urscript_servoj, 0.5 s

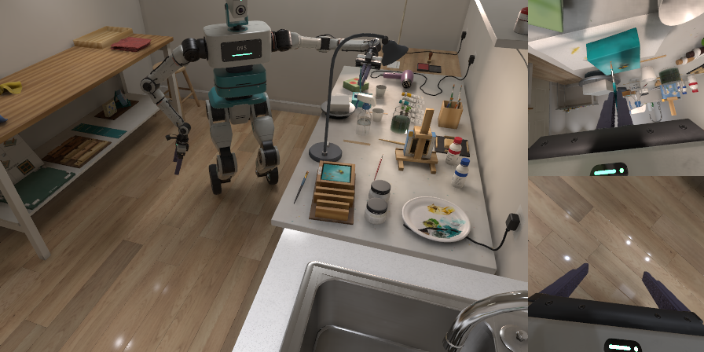R joints -27 53 -52 93 -4 -54 -20, 49 -427 345, 0 -34 -94, -100 0 0, 128. L joints 123 120 -108 79 -46 84 102, 332 574 865, 68 -58 -45, 64 76 0, 6. Torso joints 203. Base. Camera 1988 -335 1651, -78 18 -60, 24 97 -2
servoj([-0.4652, 0.9219, -0.9156, 1.6188, -0.0662, -0.9434, -0.3480]) # right
rq_move(0) # right
servoj([2.1496, 2.0928, -1.8834, 1.3858, -0.8063, 1.4722, 1.7840]) # left
rq_move(243) # left
set_torso([0.203])
set_base([0.000, 0.000, 0.0000])

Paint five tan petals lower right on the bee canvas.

servoj([2.1455, 2.0929, -1.8844, 1.3943, -0.8044, 1.4643, 1.7866]) # left
rq_move(255) # left
